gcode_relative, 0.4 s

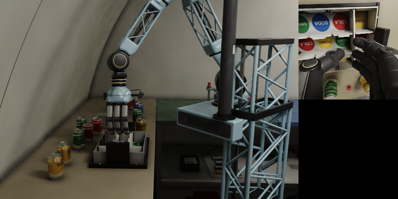R 243 494 970, -15 9 -98, -65 74 17, 16, tips 0 -21 176, 30 18 178, 0 18 178, -30 20 178. Base. Camera -754 1198 1362, 74 -64 -22, -65 -76 0

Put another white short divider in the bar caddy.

G91 G1 X73.4 Y-57.0 Z19.1 A-0.4 B0.5 C-16.5 S16.0
M100 (ring) 0.0 -1.0 -0.1
